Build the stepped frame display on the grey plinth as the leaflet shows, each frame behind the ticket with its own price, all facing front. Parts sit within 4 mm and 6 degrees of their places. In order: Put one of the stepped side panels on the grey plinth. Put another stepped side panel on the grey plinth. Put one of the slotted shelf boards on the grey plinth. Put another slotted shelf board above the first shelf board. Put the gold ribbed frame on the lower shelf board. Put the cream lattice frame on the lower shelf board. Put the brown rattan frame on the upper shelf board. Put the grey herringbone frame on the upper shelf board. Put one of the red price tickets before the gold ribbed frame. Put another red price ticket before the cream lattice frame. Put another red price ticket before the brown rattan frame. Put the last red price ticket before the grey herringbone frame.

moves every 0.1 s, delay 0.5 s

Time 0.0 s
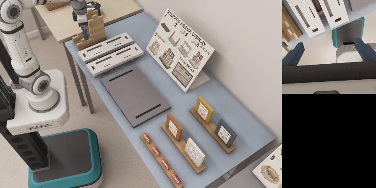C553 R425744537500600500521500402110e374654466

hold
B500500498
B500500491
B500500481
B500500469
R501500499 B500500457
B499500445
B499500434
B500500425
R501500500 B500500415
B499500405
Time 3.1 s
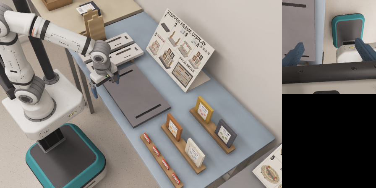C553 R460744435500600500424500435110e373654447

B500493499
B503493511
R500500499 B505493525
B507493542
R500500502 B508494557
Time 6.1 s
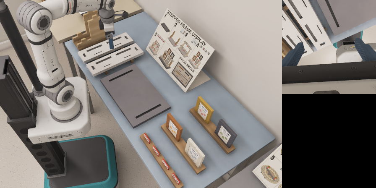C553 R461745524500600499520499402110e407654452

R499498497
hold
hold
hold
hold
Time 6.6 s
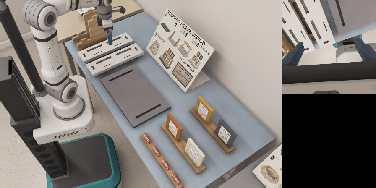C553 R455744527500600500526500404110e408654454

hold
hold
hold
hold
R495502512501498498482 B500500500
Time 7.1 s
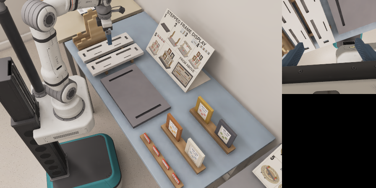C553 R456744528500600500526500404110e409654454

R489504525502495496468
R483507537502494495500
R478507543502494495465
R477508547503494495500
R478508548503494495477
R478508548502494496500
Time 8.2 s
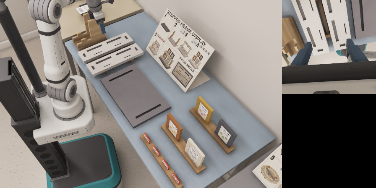C553 R442749558512599505540500409064e412656471

R482506538503495496500
R487504527502497497497
R493501514501498499500
R498500504501499500500
hold
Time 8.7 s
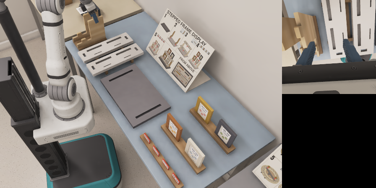C553 R430754581519598510549500413059e409663490

hold
hold
hold
hold
R499510502500500500495
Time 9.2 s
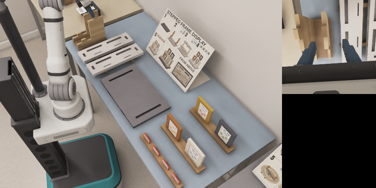C553 R425755591522597514553500415056e408665496

R498522505500500500486
R497530506
R497532505500500500479
R498529502
R499525501500500500492
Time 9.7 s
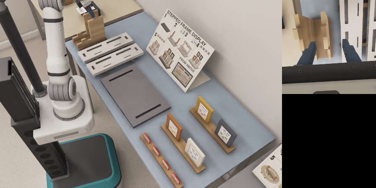C553 R425757591522597514552500415056e408665496

R500520500
R500515500
R500508500
hold
hold
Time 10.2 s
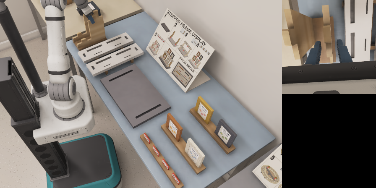C553 R424772593522597513552500415028e408670504

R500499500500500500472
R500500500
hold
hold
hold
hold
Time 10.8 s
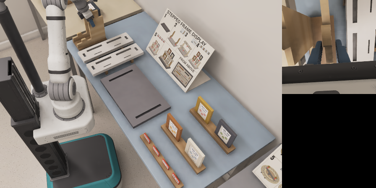C553 R424777593522597513552500415028e408671506

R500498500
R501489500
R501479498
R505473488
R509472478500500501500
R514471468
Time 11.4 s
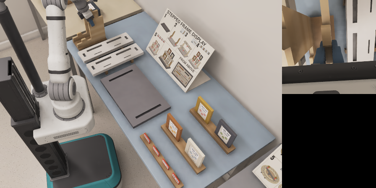C553 R424776593522597513552500415012e408671506

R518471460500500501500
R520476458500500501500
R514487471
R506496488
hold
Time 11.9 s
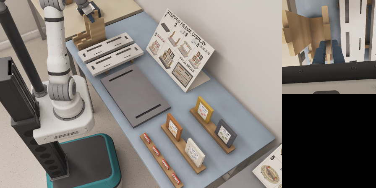C553 R428763585521597514553501415004e409664493

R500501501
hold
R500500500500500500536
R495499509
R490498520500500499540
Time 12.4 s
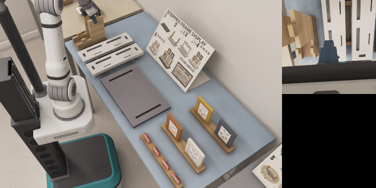C553 R434756573520597514553502415000e410659481

R487499529499500499540
R486498532499500499540
R487498530500500499540
R488498525
R492499516
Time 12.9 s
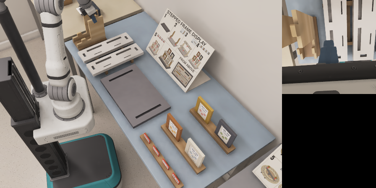C553 R431756578521597514553501415011e410660484

R497500506500500500500
hold
hold
R499510502500500500495
R498521504500500500486
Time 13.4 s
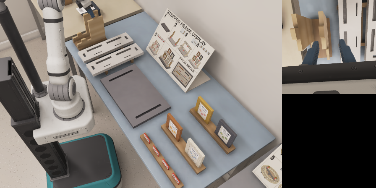C553 R425755591522597513552500415052e408665496

R498529504
R498531504501500500484
R498529502
R499524501500500500494
R500519500
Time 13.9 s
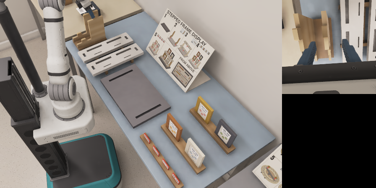C553 R425760592522597513552499415050e408667498

R500515499
R500509500
hold
hold
R500499500500500500472
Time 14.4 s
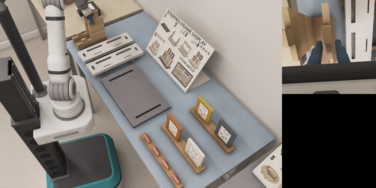C553 R424775593522597513552500415028e408670505

hold
hold
hold
hold
hold
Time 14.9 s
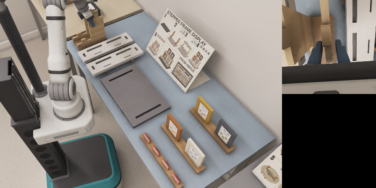C553 R424777593522597513552500415025e408671506

R500499499
R500495499
R500491500
R500492500
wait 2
R501487498
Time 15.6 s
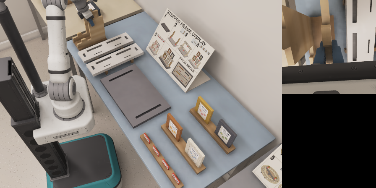C553 R424776593522597513553500415012e408671505

R504474494
R511468484
R518471474
R525479464
R528486457500500500500
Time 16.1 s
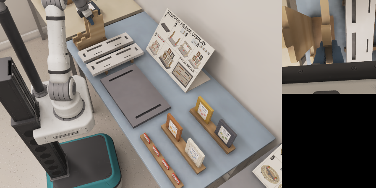C553 R424772593522597513553500415012e408670504

R529492455501500501500
R529495455501500502500
R528497454500500503500
R527497454500500503500
R527498454501500503500
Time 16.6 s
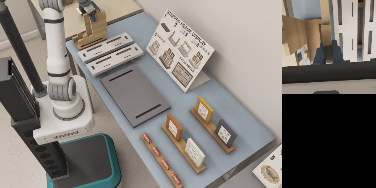C553 R433760580522597514553500415012e411661487

R527499454501500503500
R527499454501500503500
R527499454501500503500
R528500454501500502500
R529501454500500502500
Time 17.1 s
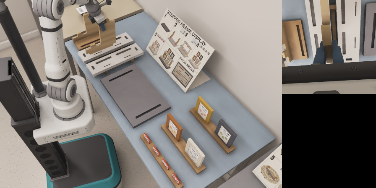C553 R450758553516597516553505415012e412655467

R529502455500500503500
R530503456
R531503456500500502500
R531504456500500502500
R532505456501500502500
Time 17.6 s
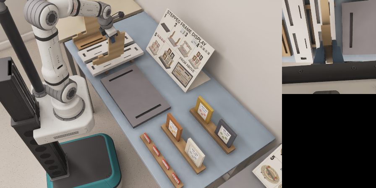C553 R464758530511598518553510416012e409654453

R532505457
R533506457500500501500
R533506457
R534506458500500501500
R534507458500500502500
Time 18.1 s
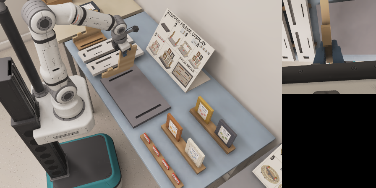C553 R482760503506598520552514416012e410654452

R535508458
R535508458
R534508459500500501500
R533507461
R529506468
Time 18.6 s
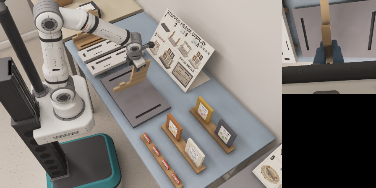C553 R498763482503598521552516416012e421655453

R521505477
R511502488
R504500496
hold
hold
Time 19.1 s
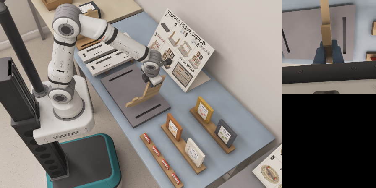C553 R516768460501598522552518416012e438659449

R502504496500500501500
R504507493499500502500
R504507494
R502504497
R500502499
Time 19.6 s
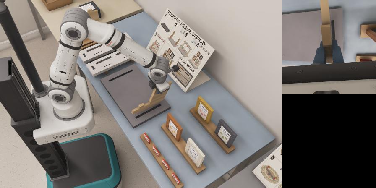C553 R520769456502598521552517416012e441660448

R500502499
R501501498
R502501496
R500502499497500498500
R497502504495500496500
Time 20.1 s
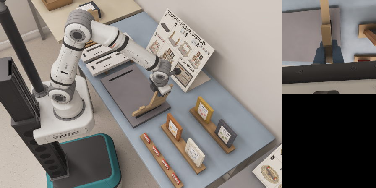C553 R521772453500598520552517416012e444662447

R494501508493500493500
R493502510493501491500
R490503507496501490500
R489503502499500491500
R492501499500500494500
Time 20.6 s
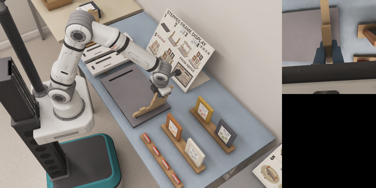C553 R521773453501598519552516416012e444661447

hold
R500500500
R500500500
hold
R497502500501500498500
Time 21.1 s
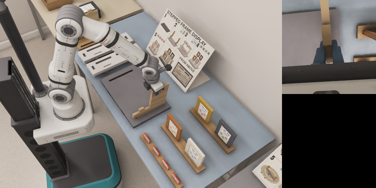C553 R516775456517598512552502415012e434658449

R494504500501500496500
R495503500501500496500
R497502500501500498524
hold
hold
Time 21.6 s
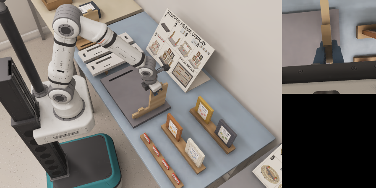C553 R516775456518598512552501415012e434658449

hold
hold
hold
R500498500
R500487500
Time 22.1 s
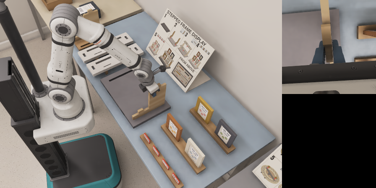C553 R514776456522597514552500415029e432657449

R498475501500500500503
R491466505
R483464510500500500508
R473467517
R465471523500500500505
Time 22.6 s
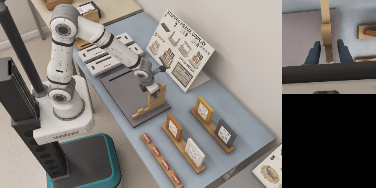C553 R515774456522597514552500415036e430657449

R461476526
R460482528500500501503
R461487532
R463490537
R465493540
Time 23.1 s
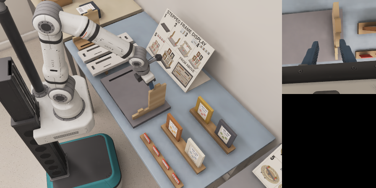C553 R503757463523596514552500415049e409654450

R467496542501500500503
R469498544
R470500545
R471501545500499501500
R472502546
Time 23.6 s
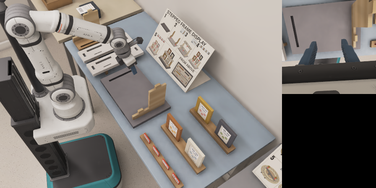C553 R484750479522597513552499415052e390655443

R473503547
R473504547501500501500
R473504548
R474505548
R475505548
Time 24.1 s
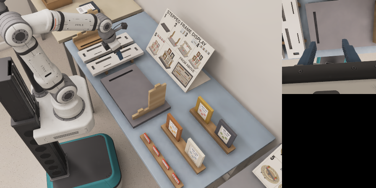C553 R468749503523596513552499415055e393655436

R475505548
R475504548
R475504549
R475504549
R476505549
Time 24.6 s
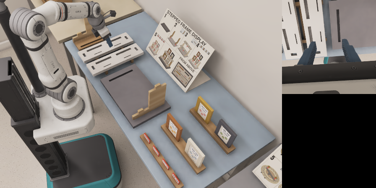C553 R452751531523597513552499415055e404654446

R476504549
R477504549
R477504549
R477503549
R478503549
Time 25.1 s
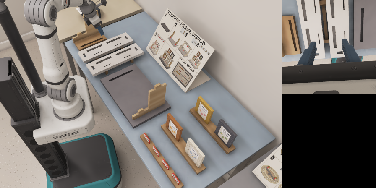C553 R440753554523597513552499415055e409655466

R478503549
R479502548
R480502546
R484501538
R488501528
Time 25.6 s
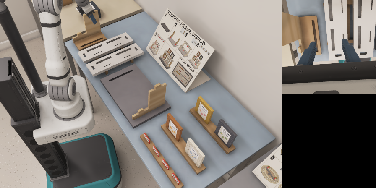C553 R426754583522597513552499415055e408662489

R494500514
R498500504
hold
hold
R499510502500500501496
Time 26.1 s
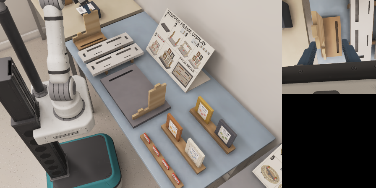C553 R417755605522597513552499415055e405672507

R498521504500500501487
R497530505
R497532505500500500481
R498529503
R500525501501499500493
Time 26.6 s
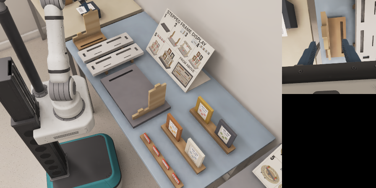C553 R416757606522597513552500415055e405673509

R500519500
R500514499500500500500
R500509499
R500503500
hold
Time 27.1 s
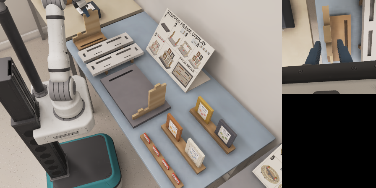C553 R415771608521597513552500415030e404678515

R500499500500500500472
hold
hold
hold
hold
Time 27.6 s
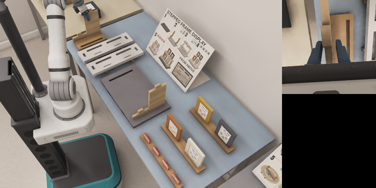C553 R415777608521597514553500415028e404679516

hold
R500498500
R500489500
R501479498
R508473489
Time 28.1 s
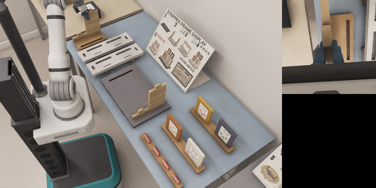C553 R415777608521597514553500415012e404679516

R516474478
R522476469
R527479462501500501500
R529483459
R530486458500500501500
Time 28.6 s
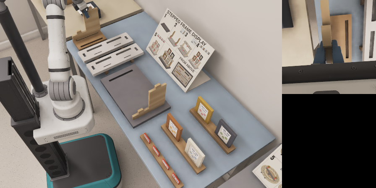C553 R416770606521597513553500415012e405676512

R530489459500500501500
R530490459500500502500
R530492458500500502500
R531494458500500502500
R531495458501500503500
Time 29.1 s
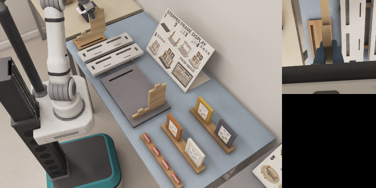C553 R432759584519597515553503415012e410664493

R531496459501500503500
R531497458501500503500
R531499459501500503500
R531501459501500503500
R531503459500500503500
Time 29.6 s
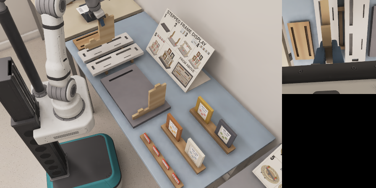C553 R447756564515598516553506416012e413657474

R531507459500500503500
R530512460501500503500
R528518462501500504500
R526522466501500504500
R520523475501500503500
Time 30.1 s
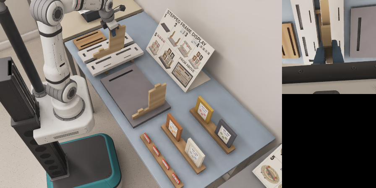C553 R465756541509598519553512416012e414655461

R512520483
R505512492500500501500
hold
R501499500
hold
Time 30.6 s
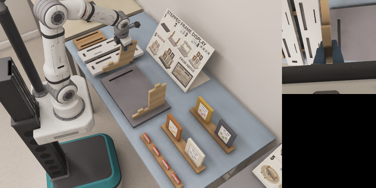C553 R480767521501598522552518416012e419655460

hold
hold
R502503496
R505506492500501500500
R504506493
R501504497
